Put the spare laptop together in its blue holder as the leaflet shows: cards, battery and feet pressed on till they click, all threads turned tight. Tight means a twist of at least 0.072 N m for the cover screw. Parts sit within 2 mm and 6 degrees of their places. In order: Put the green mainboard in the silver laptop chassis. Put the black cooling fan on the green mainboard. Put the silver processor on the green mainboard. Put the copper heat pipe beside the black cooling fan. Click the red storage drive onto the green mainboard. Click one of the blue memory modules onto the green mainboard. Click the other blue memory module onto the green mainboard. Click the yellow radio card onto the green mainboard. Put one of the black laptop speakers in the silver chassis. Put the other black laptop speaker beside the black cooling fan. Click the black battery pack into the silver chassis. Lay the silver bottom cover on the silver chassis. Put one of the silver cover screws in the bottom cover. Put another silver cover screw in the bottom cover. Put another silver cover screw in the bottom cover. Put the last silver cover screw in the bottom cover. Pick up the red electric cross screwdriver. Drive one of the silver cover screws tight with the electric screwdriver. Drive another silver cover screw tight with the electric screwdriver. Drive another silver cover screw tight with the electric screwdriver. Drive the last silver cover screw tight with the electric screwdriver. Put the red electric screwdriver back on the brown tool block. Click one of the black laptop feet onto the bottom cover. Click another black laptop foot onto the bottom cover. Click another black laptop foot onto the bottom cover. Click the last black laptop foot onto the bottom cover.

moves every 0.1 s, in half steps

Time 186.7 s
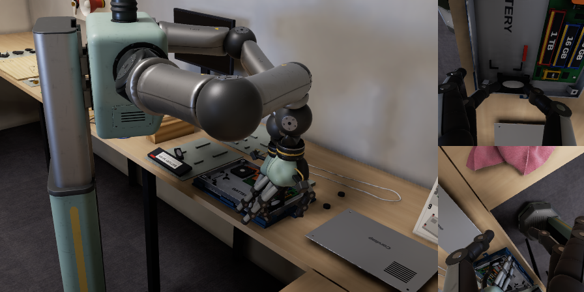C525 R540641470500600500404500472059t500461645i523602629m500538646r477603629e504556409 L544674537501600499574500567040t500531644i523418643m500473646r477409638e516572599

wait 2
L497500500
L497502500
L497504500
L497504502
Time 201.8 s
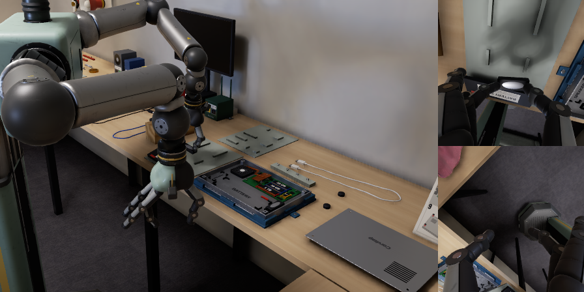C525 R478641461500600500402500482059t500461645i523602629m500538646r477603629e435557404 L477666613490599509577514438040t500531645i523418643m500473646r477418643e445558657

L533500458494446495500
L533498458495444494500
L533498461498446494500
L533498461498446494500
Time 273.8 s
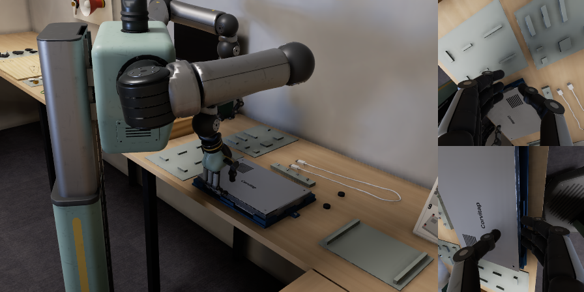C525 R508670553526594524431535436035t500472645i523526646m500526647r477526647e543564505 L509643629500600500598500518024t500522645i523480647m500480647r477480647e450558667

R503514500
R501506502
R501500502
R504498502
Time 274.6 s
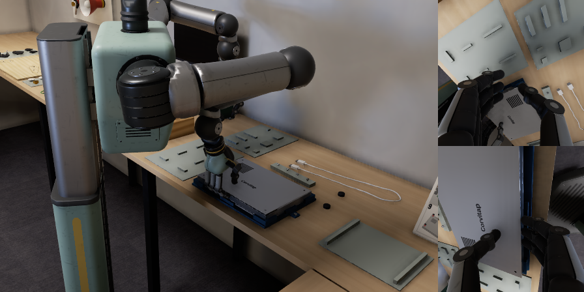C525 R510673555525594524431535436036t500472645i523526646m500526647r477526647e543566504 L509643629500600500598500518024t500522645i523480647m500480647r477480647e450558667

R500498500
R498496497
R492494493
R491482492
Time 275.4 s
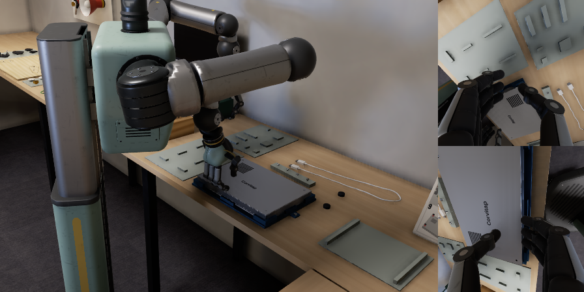C525 R509665554526594524431535436036t500472645i523526646m500526647r477526647e543560503 L509643629500600500598500518024t500522645i523480647m500480647r477480647e450558667

R498476497
R498486497
hold
hold
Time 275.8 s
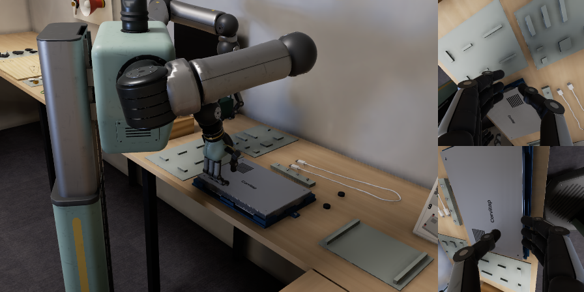C525 R509662554526594524431535436036t500472645i523526646m500526647r477526647e543558503 L509643629500600500598500518024t500522645i523480647m500480647r477480647e450558667

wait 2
Lt500503501i500496501m500497501r500496501
Lt500516504i500480504m500485503r500476504
Lt500532505i500447499m500465504r500447499
Lt500545501i500435490m500454500r500436490
Lt500541496i500444484m500460496r500446483
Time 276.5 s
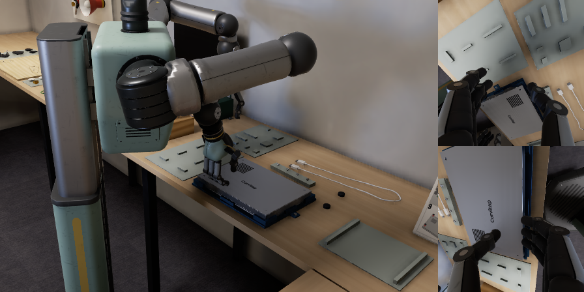C525 R508662554526594524431535436036t500472645i523526646m500526647r477526647e543558503 L509643629500600500598500518078t500546651i523436650m500450652r477436649e450558667

Li500468485
Lt500516496i500486491r500484490
Lt500508498i500489492r500491493
Li500491493r500493495
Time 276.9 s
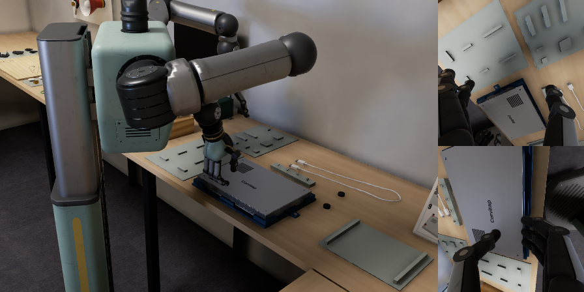C525 R508662554526594524431535436036t500472645i523526646m500526647r477526647e543558503 L509643629500600500598500518126t500574646i523404634m500427647r477403634e450558667

Lt500502499m500499500r500494496
R510498493498502501500 Lt500497499m500504500r500496497
R527498482500504503500 Lt500494499m500507500
R549498469498506504500e523490438 Lt500491500m500510500
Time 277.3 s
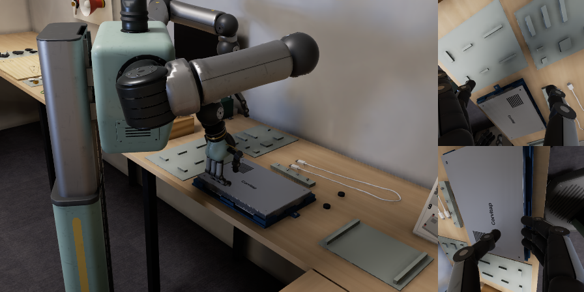C525 R511662552525594523430534437036t500472645i523526646m500526647r477526647e545558499 L509643629500600500598500518124t500572645i523397629m500430647r477399630e450558667

R570500453496508505500 Lt500490500m500510500
R582498446496512505500 Lt500490500m500511500
R587498445496512505500 Lt500492500m500511500
R585498447496512505500 Lt500493500m500511500
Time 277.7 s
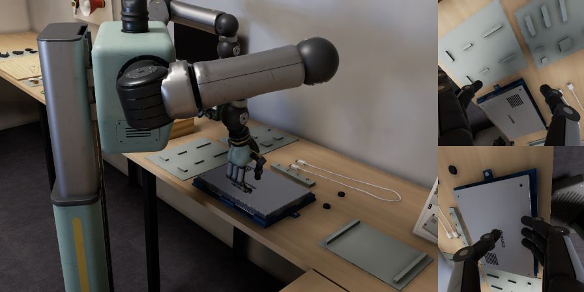C525 R528662542523596518424529442036t500472645i523526646m500526647r477526647e550556479 L509643629500600500598500518100t500561645i523397629m500443647r477400631e450558667

R587498445495512506500 Lt500494500m500511500
R587498445495510506500 Lt500494499m500511497
R587498445496510505500 Lt500493499m500511493
R581498445496512505500e494492435 Lt500492499m500511489
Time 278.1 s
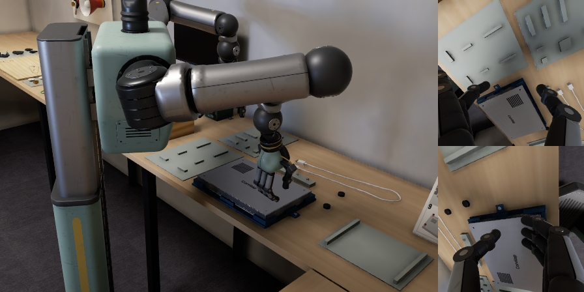C525 R547662531520597514419524447036t500472645i523526646m500526647r477526647e551556459 L509643629500600500598500518079t500554645i523397629m500457644r477400631e449558667

R579496439496514505500 Lt500491500m500511487
R560492430496512505500 Lt500491497m500510490
R538486414495512506500 Lt500490493m500510494
R511480404498514507500 Lt500491491m500510498
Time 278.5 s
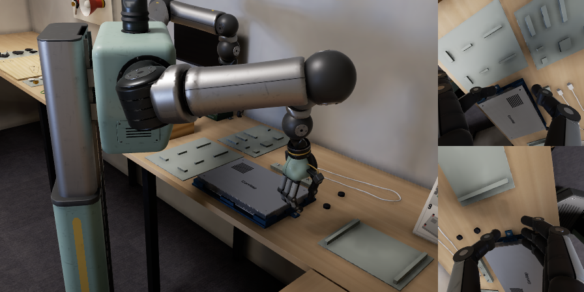C525 R561660515516598509413518454036t500472645i523526646m500526647r477526647e548554444 L509643629500600500598500518056t500544643i523397629m500470631r477400631e449558667

R486478404498512507500 Lt500491488m500510500
R473476400498512507500e462486416 Lt500491489m500507500
R471476404498512507500e457484419 Lt500490493m500505500
R471476404498512507500 Lt500492496m500505499
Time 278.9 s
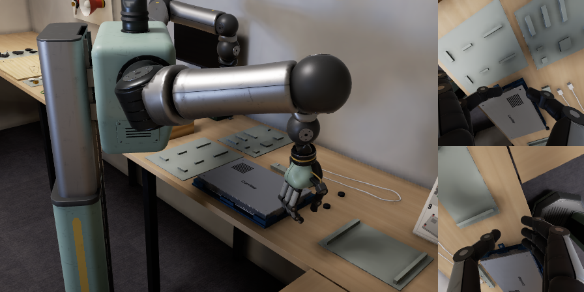C525 R557656495512599506408513463036t500472645i523526646m500526647r477526647e540551425 L509643629500600500598500518035t500532630i523397629m500480631r477400631e449558667

R471478404496512508500 Lt500493499m500504500
R470478405496512508500 Lt500494500
R470476403496510505500 Lt500494501m500501500
R470476403496510505500
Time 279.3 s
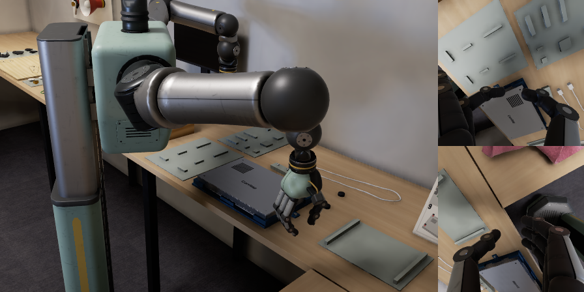C525 R551651474507600503405508470036t500472645i523526646m500526647r477526647e526552406 L509643629500600500598500518024t500525629i523397629m500483631r477400631e449558667

R470476405498512507500e425514433 Lt500495500
R471476407496512508500e426516441 Lt500495500
R472476406496512508500 Lt500498500
R475480416498510507500 Lt500498498i500501501m500505498r500499499
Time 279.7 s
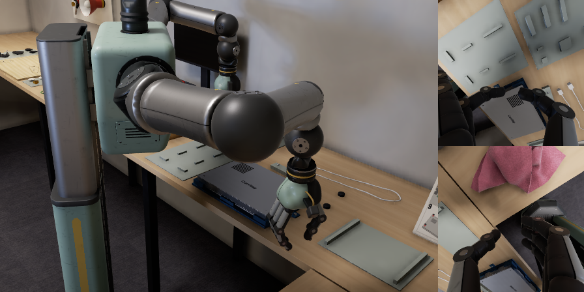C525 R545646453502600501402503479036t500472645i523526646m500526647r477526647e508558391 L509643629500600500598500518019t500520630i523397629m500483631r477400631e449558667

R480484433496508505500 Lt500499499i500501500m500500499r500498498
R487488460 Lt500499499m500502499
R496494485498502501500 Lt500498500i500499499m500498501r500496496
Li500496496
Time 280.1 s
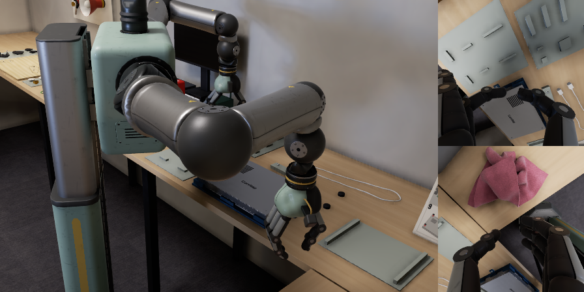C525 R542643443500600500402500482036t500472645i523526646m500526647r477526647e500560386 L509643628500600500598500518017t500519628i523401632m500485630r477400632e450558667

Li500496496
R497498500 Lr500497498
Li500496497
Lr500497497
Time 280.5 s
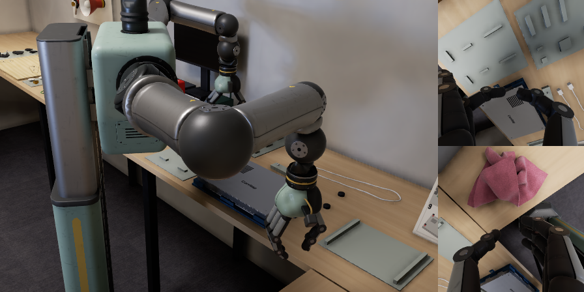C525 R542643443500600500402500482036t500472645i523526646m500526647r477526647e500560386 L509643629500600500598500518016t500518629i523400632m500484630r477399630e450558667

Lr500499499
Li500499499
R498498501
hold
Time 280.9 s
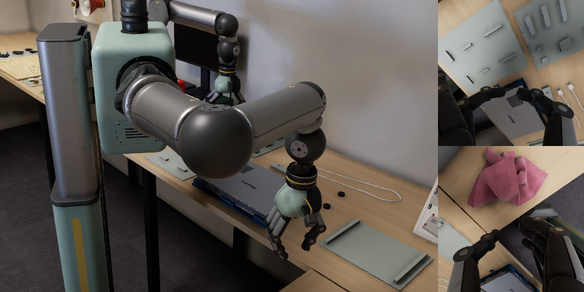C525 R542643443500600500402500483036t500472645i523526646m500526647r477526647e500560386 L509643629500600500598500518016t500518629i523397629m500484630r477398629e450558667

hold
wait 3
B499500500
B490499500
B476498500
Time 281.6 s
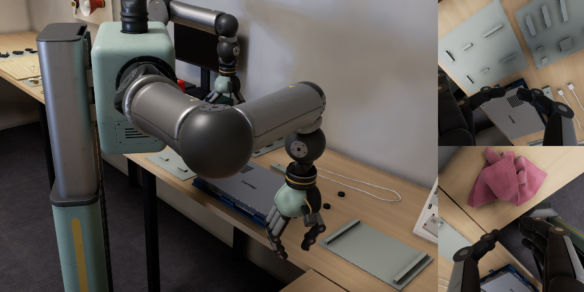C525 R541644443499600500402499482036t500472645i523526646m500526647r477526647e499560386 L508643628499600500598501518016t500518629i523397629m500484630r477398629e448558667

B465496500
B462496500
R493498498 B469497500
B485499500
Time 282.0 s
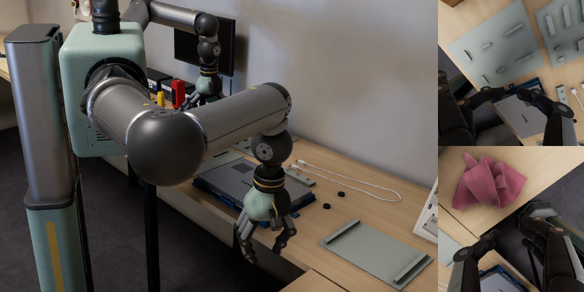C525 R526643439500600500402500482036t500472645i523526646m500526647r477526647e484560382 L493642624500600500598500518016t500518629i523397629m500484630r477398629e433558663

hold
hold
hold
hold
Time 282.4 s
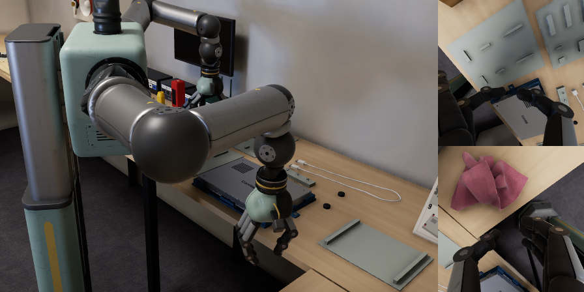C525 R527644439499600500402499482036t500472645i523526646m500526647r477526647e484559382 L494644624499600500598501518016t500518629i523397629m500484630r477398629e434558662

hold
hold
hold
hold
